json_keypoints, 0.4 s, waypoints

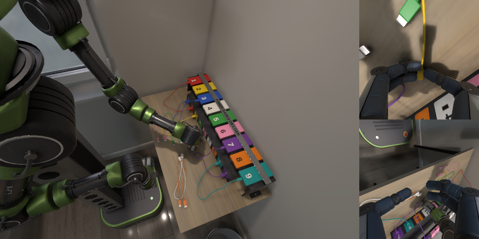R 231 -158 120, 24 53 -81, -1 84 55, 25, tips 0 -22 129, 12 20 130, -12 20 131. L 495 -59 -1, 1 0 -100, 81 59 0, 6, tips 0 16 128, 12 -4 130, -12 -10 130. Base. Camera 254 -455 910, 20 54 -82, 94 -33 1
{"right": {"points": [201.7, -221.6, 217.5, 230.7, -176.8, 107.7, 230.5, -139.1, 132.2], "thumb": [0.0, -21.8, 129.4], "index": [11.5, 20.4, 130.4], "middle": [-11.5, 20.1, 130.8]}, "left": {"points": [494.2, -59.2, 118.9, 505.4, -51.6, -1.0, 484.4, -67.1, -1.1], "thumb": [0.0, 16.0, 127.6], "index": [11.5, -4.3, 130.1], "middle": [-11.5, -10.0, 129.8]}, "base": [0.0, 0.0, 0.000]}

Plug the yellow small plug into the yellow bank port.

{"right": {"points": [202.4, -221.8, 217.3, 231.4, -176.8, 107.6, 231.2, -139.3, 132.0], "thumb": [0.0, -21.9, 129.4], "index": [11.5, 20.4, 130.3], "middle": [-11.5, 19.7, 130.7]}, "left": {"points": [494.0, -58.3, 132.4, 502.2, -52.6, 12.4, 486.1, -64.5, 12.5], "thumb": [0.0, 13.6, 127.2], "index": [11.5, -1.9, 129.4], "middle": [-11.5, -9.0, 129.9]}, "base": [0.2, 0.0, 0.000]}
